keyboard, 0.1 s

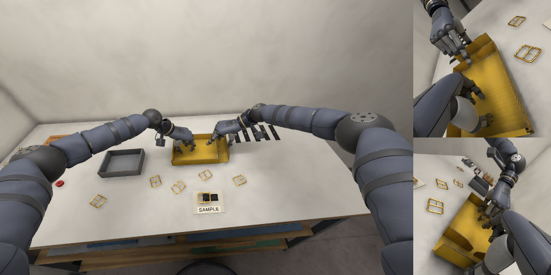R 51 532 476, -29 96 -1, -96 -29 -6, 58, tips 15 -5 124, 15 93 127, 6 44 74, -10 40 66, -22 39 60. L -93 563 466, 0 100 1, -97 0 -26, 19, tips 15 -23 125, 15 -70 125, 6 -44 74, -10 -40 66, -21 -39 60. Base. Head 0 46. Camera 579, 0 72 70, 100 0 0

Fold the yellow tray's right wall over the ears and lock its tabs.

R> a5 r7 j2 x18 thumb 1 11 0 index 0 -9 1 middle 0 1 -2 ring 0 0 -2 little 1 0 -1 L> z3
